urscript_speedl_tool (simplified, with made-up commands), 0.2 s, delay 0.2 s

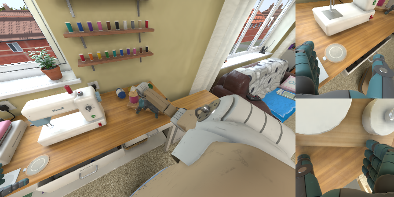R 16 661 571, 20 98 4, 97 -19 -16, 153, tips 0 -111 172, 43 67 183, 14 67 183, -14 67 183, -43 67 183. L -654 591 95, 24 56 79, 97 -16 -18, 156, tips 0 97 180, 43 -93 183, 14 -93 183, -14 -93 183, -43 -93 183. Camera 700, 0 66 75, 100 0 0

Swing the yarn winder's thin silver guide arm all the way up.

right: speedl(in_tool([-0.003, 0.003, -0.016, 0.12, -0.03, -0.02]), a=5)
right: rq_move(35)
right: set_thumb([0.000, -0.005, -0.007])
right: set_index([0.000, -0.015, 0.001])
right: set_middle([0.000, -0.015, 0.001])
right: set_ring([0.000, -0.015, 0.001])
right: set_little([0.000, -0.015, 0.001])
left: speedl(in_tool([0.001, 0.004, -0.001, 0.00, 0.00, 0.00]), a=5)
left: rq_move(0)
left: set_thumb([0.000, 0.000, 0.000])
left: set_index([0.000, 0.000, 0.000])
left: set_middle([0.000, 0.000, 0.000])
left: set_ring([0.000, 0.000, 0.000])
left: set_little([0.000, 0.000, 0.000])
